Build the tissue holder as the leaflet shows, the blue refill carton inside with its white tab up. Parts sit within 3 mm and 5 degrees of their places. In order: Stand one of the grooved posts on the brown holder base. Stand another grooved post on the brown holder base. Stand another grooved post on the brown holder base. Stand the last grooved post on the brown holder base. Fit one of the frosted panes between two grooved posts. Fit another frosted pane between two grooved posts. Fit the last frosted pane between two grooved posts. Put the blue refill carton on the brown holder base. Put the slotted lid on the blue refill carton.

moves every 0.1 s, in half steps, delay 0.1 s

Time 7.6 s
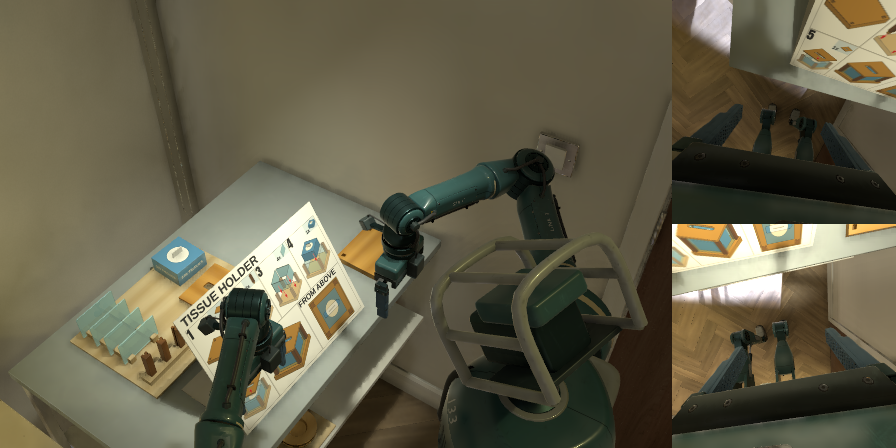C543 R523775490500600500554500584110e586731528 L456777440500600500554500584110e453734366

hold
R500496500 L500496500
R500484500e500484500 L500484500e500484500
R500470500e500468500 L500470500e500468500
R500456500e500456500 L500456500e500456500
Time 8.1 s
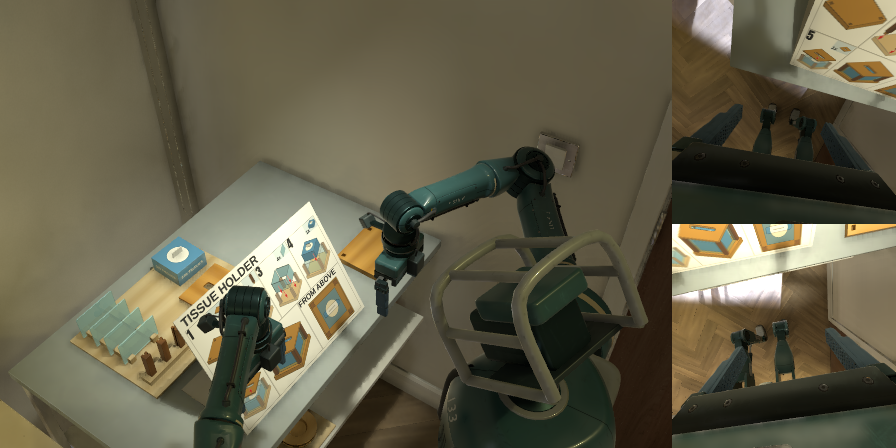C543 R522773491500600500554500584110e586730528 L456775440500600500554500584110e453733366

R500448500e500454500 L500448500e502454501
R500450500e500456500 L500450500e502454501
R500456500e500458500 L500456500e500458500
R500458500e500458500 L500458500e500458500
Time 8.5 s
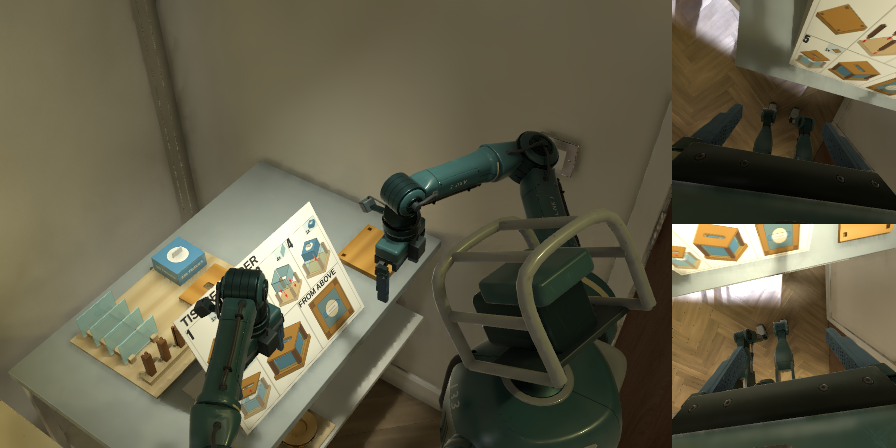C543 R523763490500600500554500584110e586720528 L457765440499600500554500584110e453724366

R500460500e500458500 L500460500e500460500
R500460500e500460500 L500460500e500460500
R500460500e500460500 L500460500e500460500
R500460500e500460500 L500460500e500460500
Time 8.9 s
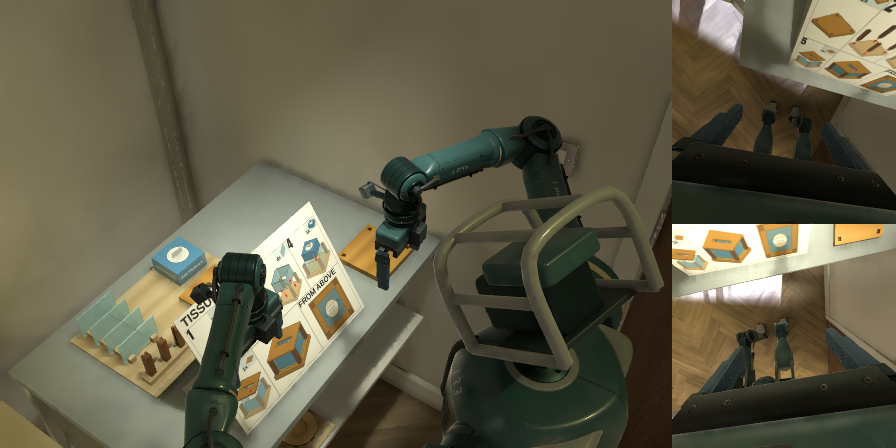C543 R523754491500600500554500584110e586712528 L456756440499600500554500584110e453715366

R500462500e500460500 L500462500e500460500
R500470500e500464500 L500470500e498464499
R500484500e501476503 L500484500e498476499
hold
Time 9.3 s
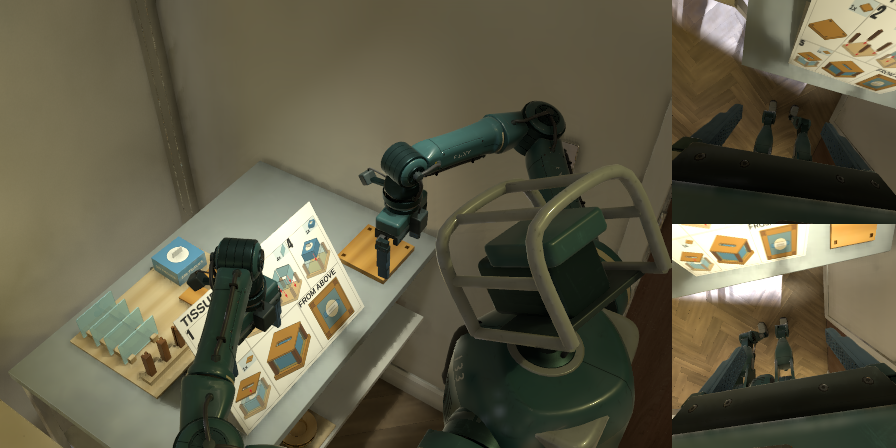C543 R523747490500600500554500584110e586703528 L457749440499600500554500584110e453707366

hold
hold
hold
hold
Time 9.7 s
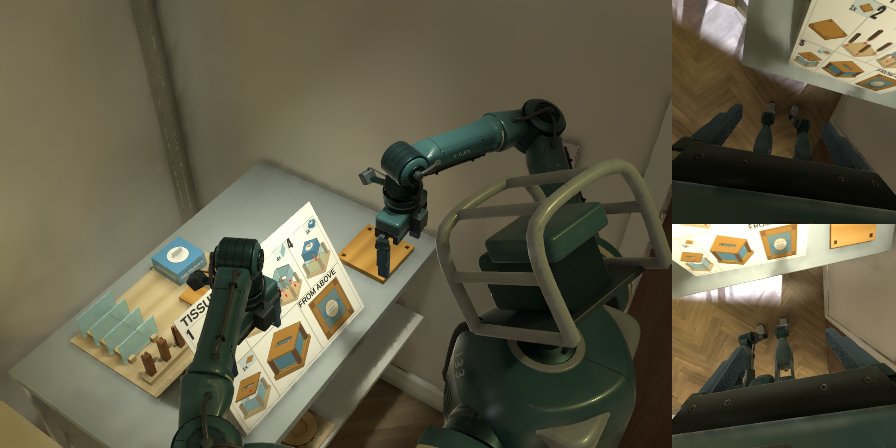C543 R523747491500600500554500584110e586702528 L456749440500600500554500584110e453706366

B496503500
B489511500
B481519500
B477524500
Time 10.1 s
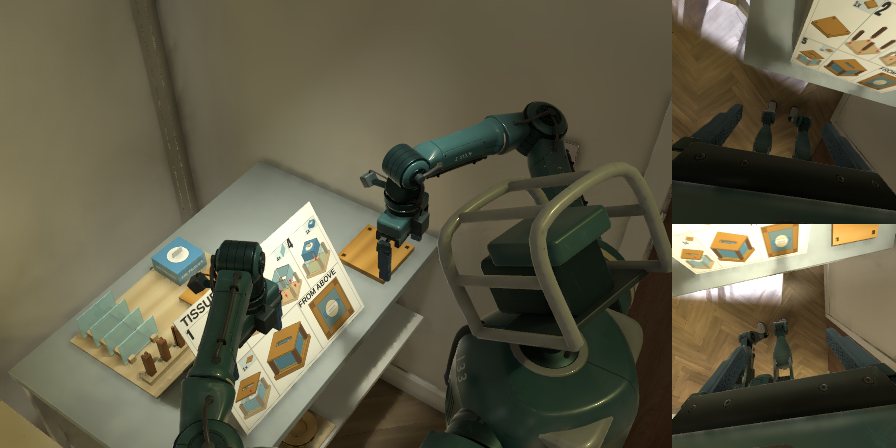C543 R523747487500600500554500584110e587702525 L457749437500600500554501584110e453706363

B478522500
B484515500
hold
B501501495
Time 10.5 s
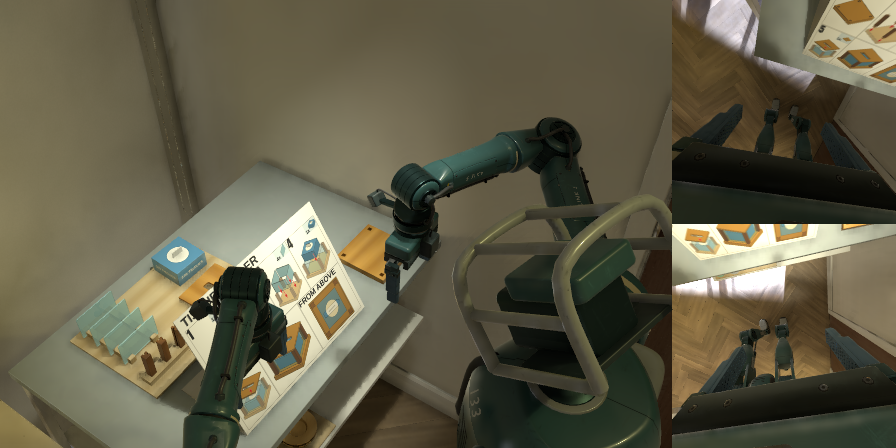C543 R526746475500600501554499584110e589702513 L460749424499600500554500584110e456706351

B506501488
B509503480
B511504473
B513505465
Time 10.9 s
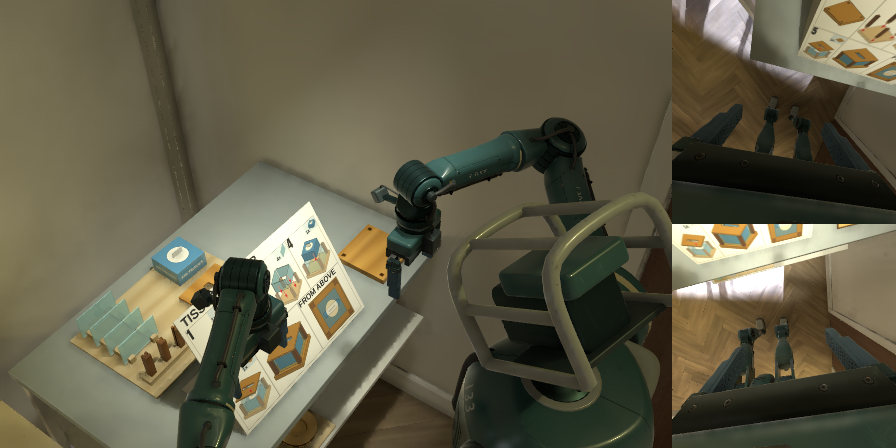C543 R527747478500600500557500582110e591702513 L459749430499600500557500582110e453706355

B515506458
B518507451
B520508445
B522508440
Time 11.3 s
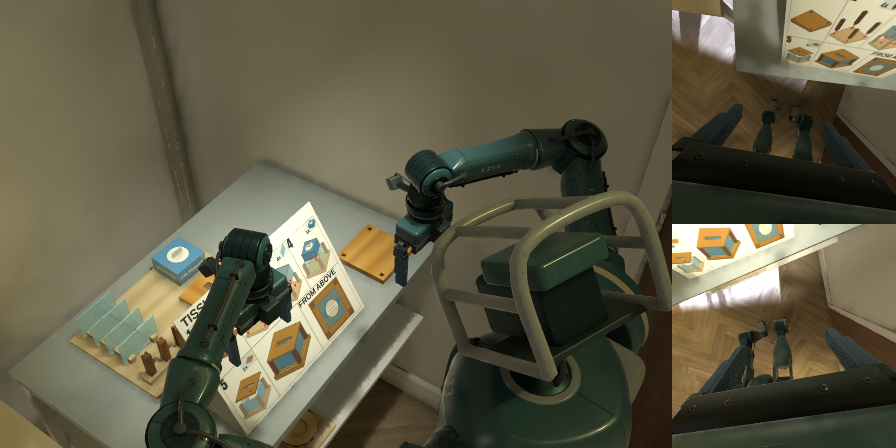C543 R533747485500600500568500574110e600702511 L459749446499600500567500574110e444706371

B525509434
B527509429
B528510425
B529510422
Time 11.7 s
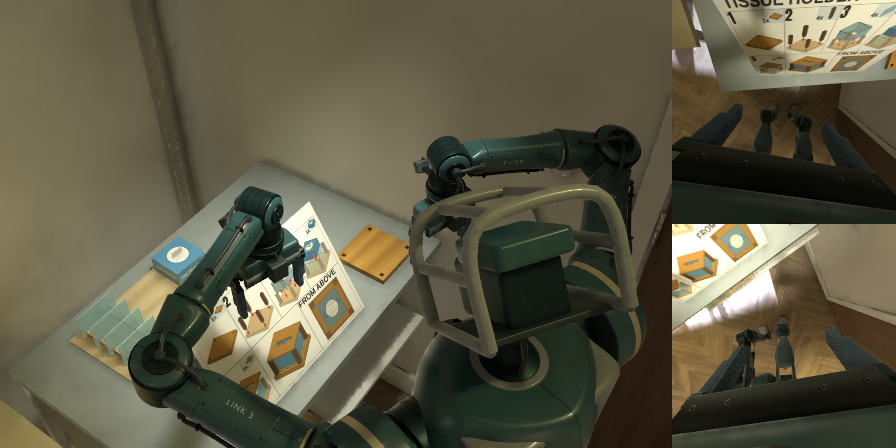C543 R543747494500600500581500559110e614702507 L463749470500600500581500559110e434706399

B531510419
B532510417
B532511414
B532511413
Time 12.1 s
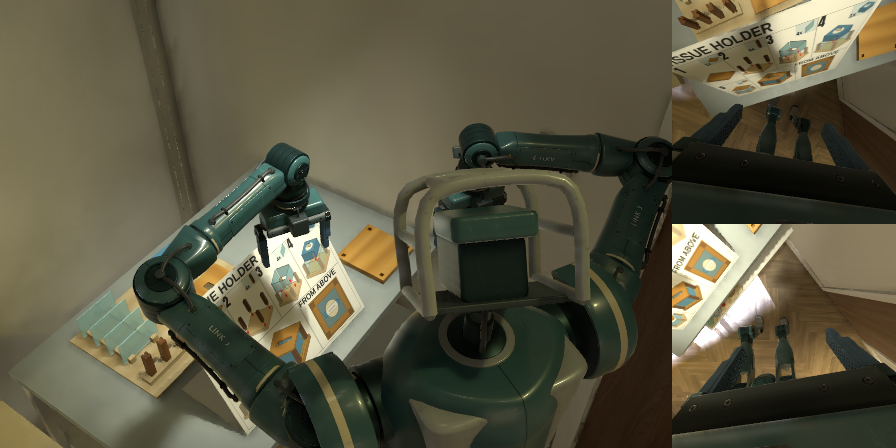C543 R557747502500600500593500538110e629702497 L474749498500600500593500538110e428706435

B532511414
B532511416
B532511416
B531511417
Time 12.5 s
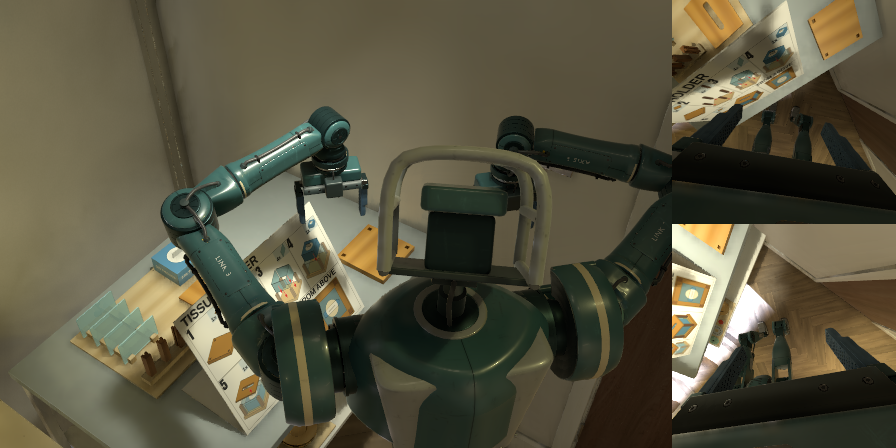C543 R574747506500600500599500513110e642702484 L492749523500600500599500513110e432706474

B530510421
B529510424
B527509428
B525509432
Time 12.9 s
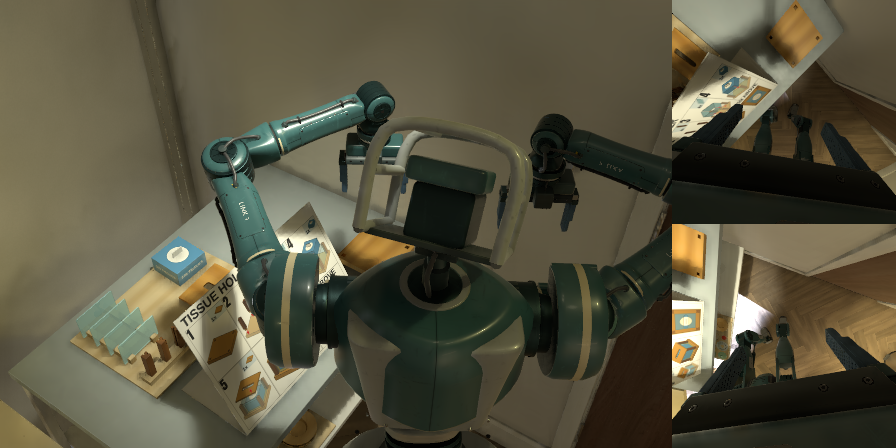C543 R589747506500600500599500490110e650702469 L514749542500600500600500490110e444706508

B523508438
B521508443
B519507449
B517506456
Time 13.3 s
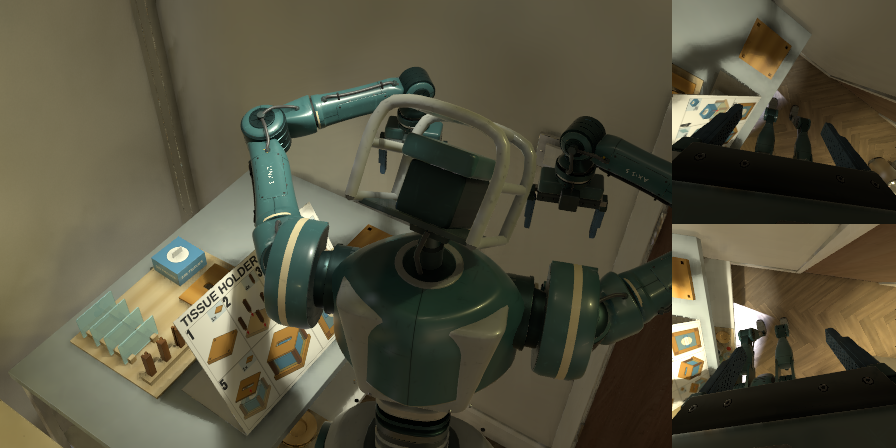C543 R601747504500600500596500472110e655702455 L534749553500600500596500472110e460706533

B514505463
B511505470
B508504477
B506502485
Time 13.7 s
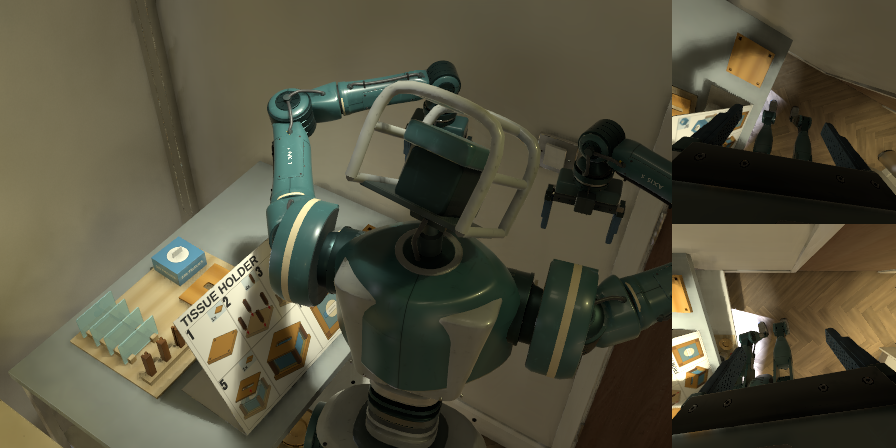C543 R608747502500600500593500462110e656702447 L546749557500600500593500463110e471706546

B503501492
hold
hold
hold
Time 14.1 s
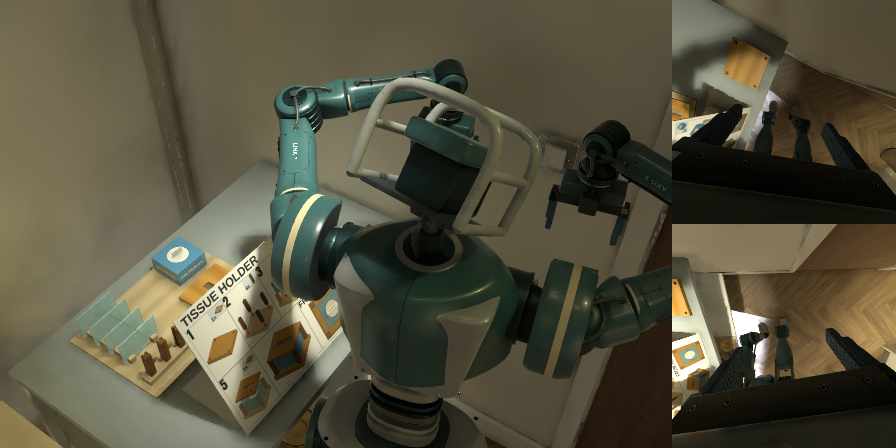C543 R609747501500600500592500460110e656702445 L548749558500600500592500461110e475706550

hold
L497484501500502500460
L490470501500504500460
L472470505500508500460
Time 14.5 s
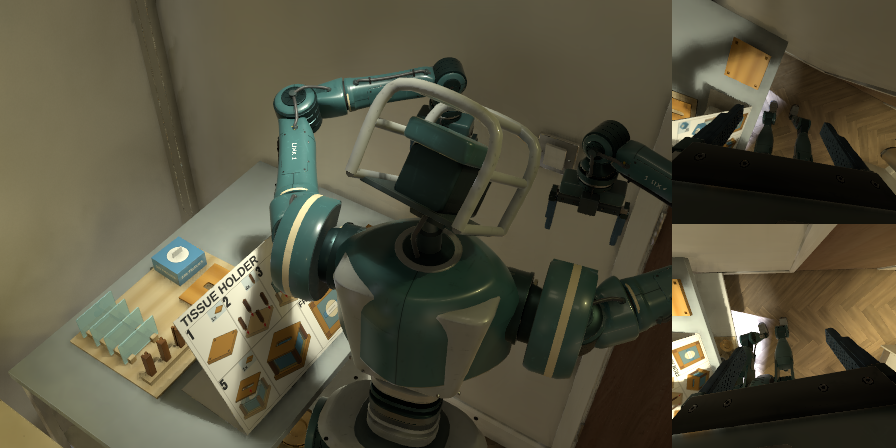C543 R609747501500600500592500461110e656702445 L548746558500600501592500460103e474705549

L452484508500512500460
L425502511500514500460
L407518515500518500460
L397526516500522500460
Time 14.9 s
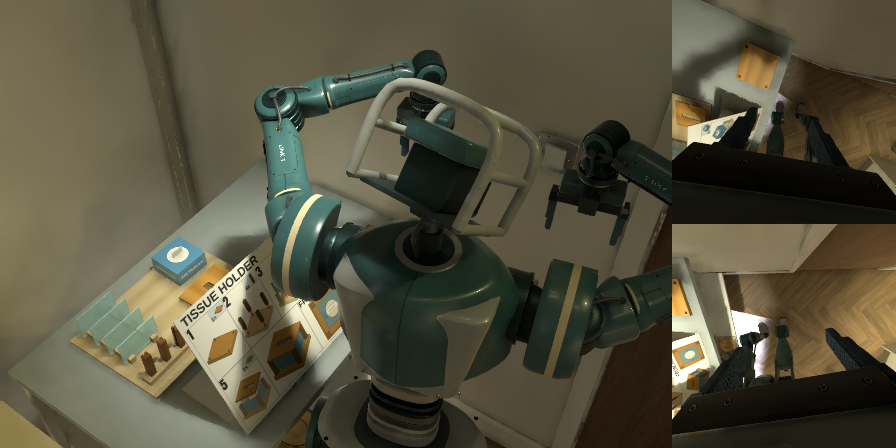C543 R609747501500600500592500461110e656702445 L535745560500600501588500452067e465705548

L396530515500526500468e403522474
L396530515499528502500e408518468
L396528515499528502500
L395528517500530500500
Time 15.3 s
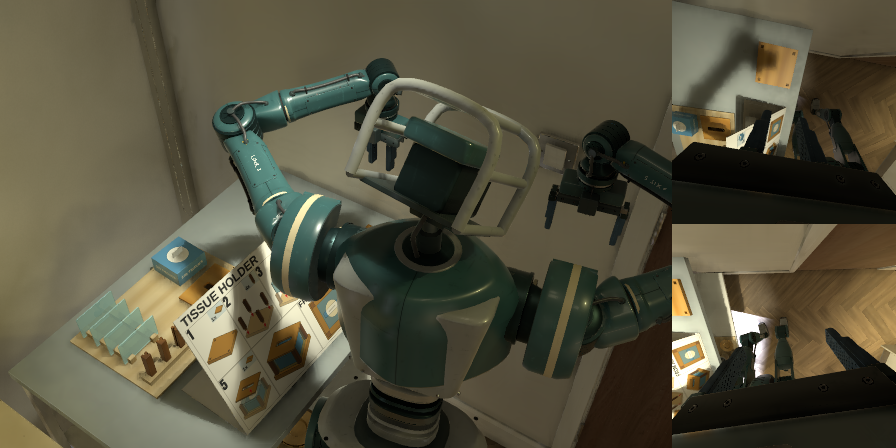C543 R609746501500600500592500461110e656702445 L513751563500600501577500436031e445710543

L395528517500532500500
L394528514499534502500
L394528510499534502500
L395530504500534500500
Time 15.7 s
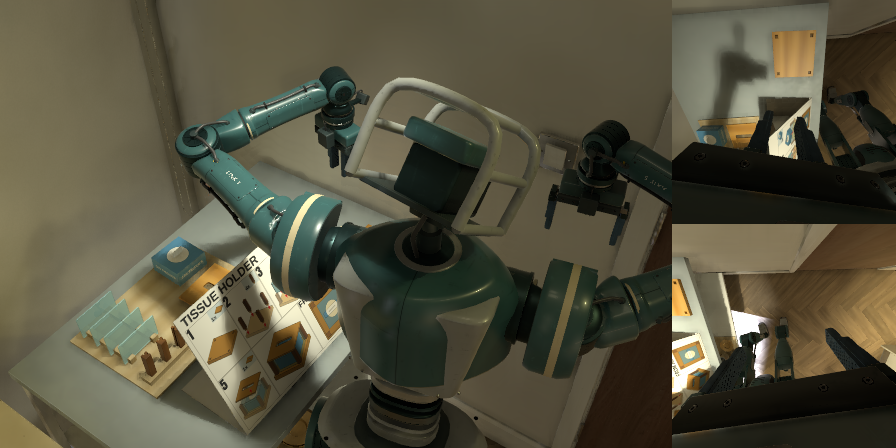C543 R609747501500600500592500461110e656702445 L491757566500600500559500420030e427716533

L395530497500536500500
L395530488502536501500
L397532480502536501500
L400532470499536502500
